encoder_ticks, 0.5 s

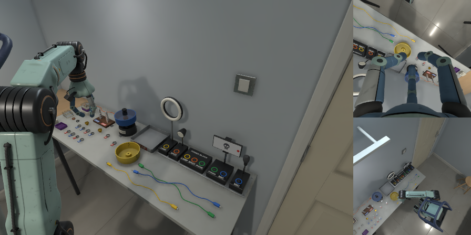R joints -44 4 79 -7 90 -47, 328 278 388, 0 0 -100, 0 100 0, 29, tips 0 -22 147, 20 11 147, -19 11 147. Torso joints 222. Base. Camera -35 -437 818, 68 48 -54, 57 -82 -1
1552,2092,2949,1972,3069,1516,29,0,-22,147,20,11,147,-19,11,147,222,0,0,2048

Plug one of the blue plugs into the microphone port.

1545,2090,2930,1963,3085,1520,29,0,-22,147,20,11,147,-20,11,147,177,0,0,2048
